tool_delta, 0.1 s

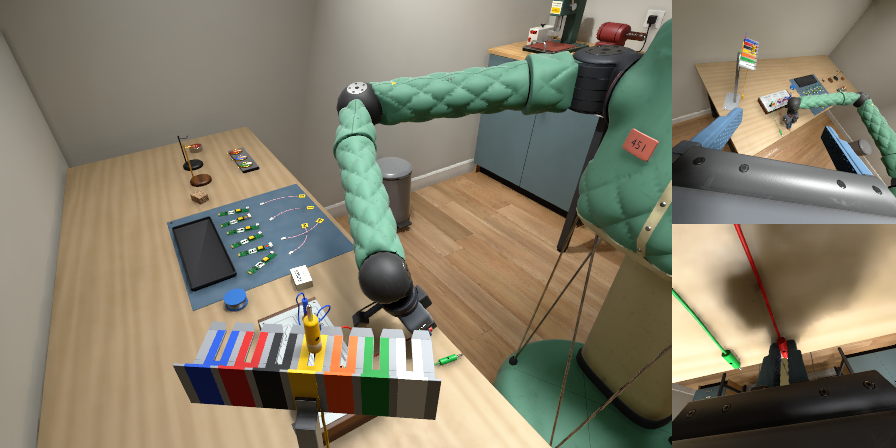R 136 658 541, 40 90 19, -42 -1 91, 11. L 367 86 215, -77 54 35, 27 -22 94, 110. Camera 1453, -4 58 82, 100 6 0

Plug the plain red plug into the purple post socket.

R499500497501501500489 L500500500500500500500
